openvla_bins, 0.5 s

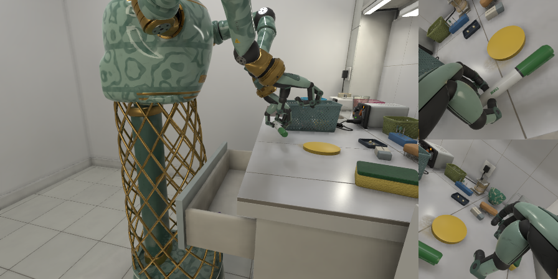R 226 -69 540, 29 84 45, 95 -21 -23, 32, tips 13 9 91, 13 70 91, 5 36 62. L 216 -34 700, -16 97 19, -99 -16 -2, 4, tips 14 -26 90, 16 -49 91, 6 -37 54. Camera 957, -1 -96 -28

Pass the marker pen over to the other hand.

137 120 156 128 128 128 101 128 128 128 128 128 128 128 128 128 163 111 118 128 146 159 0 128 128 128 128 128 128 128 128 128
